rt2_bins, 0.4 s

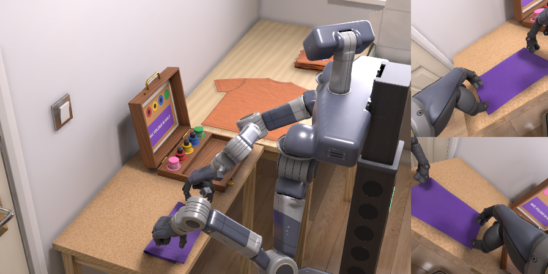R 395 187 823, 0 7 -100, 100 9 0, 40, tips 15 19 124, 24 75 125, 7 74 125, -10 40 66, -22 39 59. L 389 390 824, -2 -21 -98, -100 8 0, 40, tips 15 -19 125, 24 -75 125, 7 -74 125, -10 -40 66, -22 -39 59. Base. Camera -210 1527 2030, 33 -77 -55, -92 -40 0

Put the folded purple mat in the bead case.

0 182 127 122 128 128 128 147 128 128 128 128 128 128 128 128 128 128 128 128 128 128 128 184 129 122 128 128 128 147 128 128 128 128 128 128 128 128 128 128 128 128 128 128 128 128 128 128
